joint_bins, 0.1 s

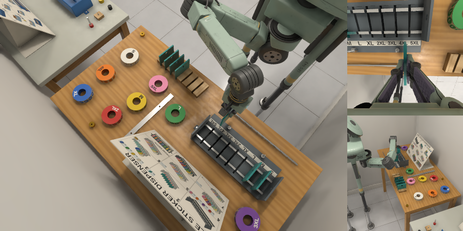R joints 65 110 -65 129 -59 92 71, 550 47 121, 1 5 -100, -2 -100 -5, 5. Torso joints 582. Base. Camera 896 109 904, -22 -26 -94, -70 72 -3

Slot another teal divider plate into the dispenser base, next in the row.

113 128 123 119 124 127 133 0 128 128 128 128
